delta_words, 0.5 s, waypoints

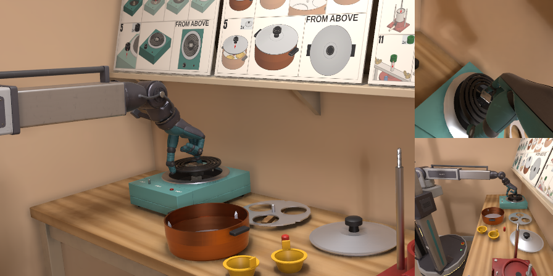R -87 422 1598, -1 100 -4, 74 3 67, 45, tips 17 2 122, 15 92 122, 7 32 70, -8 28 64, -17 31 56. Base. Camera 520, -2 22 98, 100 8 0

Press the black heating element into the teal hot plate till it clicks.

R down 8 near 1 tipaway 0 close 15t500524498i501478501m500500500r500500498l500500501 B500500500
